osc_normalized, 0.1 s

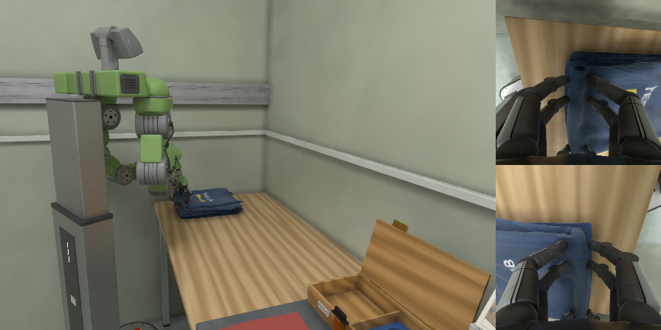R 405 78 78, 16 -8 -98, -88 44 -18, 28, tips 19 -22 147, 18 22 147, -18 21 147, -18 -22 147. L 487 241 78, 17 -8 -98, 88 -44 19, 27, tips 18 21 147, 18 -22 147, -18 -22 146, -18 21 147. Base. Camera -592 -1251 650, 73 65 -22, 67 -74 2

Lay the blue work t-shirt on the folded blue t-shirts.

[-0.008, 0.003, 0.001, 0.003, 0.005, 0.000, 0.48, 0.000, 0.000, 0.000, 0.000, 0.000, 0.000, 0.000, 0.000, 0.000, 0.000, 0.000, 0.000, -0.008, 0.004, 0.001, 0.000, 0.000, 0.000, 0.46, 0.000, 0.010, 0.000, 0.000, -0.012, 0.000, 0.000, -0.008, 0.000, 0.000, 0.010, 0.000, 0.000, 0.000, 0.000]
